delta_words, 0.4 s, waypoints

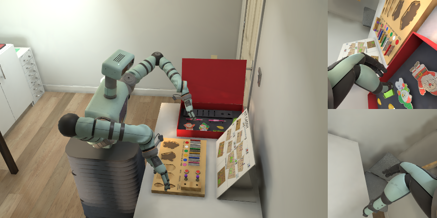R -50 966 830, 0 100 0, 53 0 -85, 81, tips 13 -10 103, 18 89 104, 3 90 105. L 137 1155 1484, 41 91 -1, -7 4 100, 25, tips 13 -20 105, 18 -58 106, 3 -58 106. Base. Camera 1266, -2 59 81, 100 4 0

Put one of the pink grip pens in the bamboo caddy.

R away 1 L right 3 down 21 away 96 tipaway 2 cw 12 tipright 6 open 1t500501500i500500500m500500500 B500500500
